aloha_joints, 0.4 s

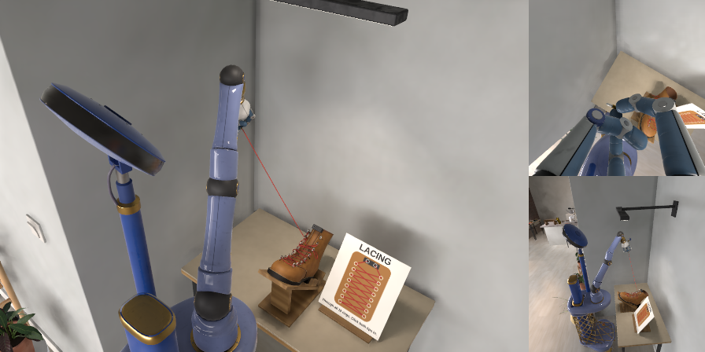R joints -32 29 -1 13 1 113 122, 477 257 1450, 37 23 -90, 4 -97 -23, 14, tips 0 28 99, 8 3 133, -8 3 133. Torso joints 572. Base. Camera -517 -618 2174, 65 50 -57, 62 -79 2
[-0.555, 0.498, -0.018, 0.226, 0.015, 1.964, 2.124, 0.10, 0.000, 0.028, 0.099, 0.008, 0.003, 0.133, -0.008, 0.003, 0.133, 0.572, 0.000, 0.000, 0.000]

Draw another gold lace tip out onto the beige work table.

[-0.553, 0.448, -0.001, 0.338, 0.001, 1.909, 2.127, 0.00, 0.000, 0.027, 0.098, 0.004, 0.002, 0.131, -0.003, 0.001, 0.130, 0.583, 0.000, 0.000, 0.000]
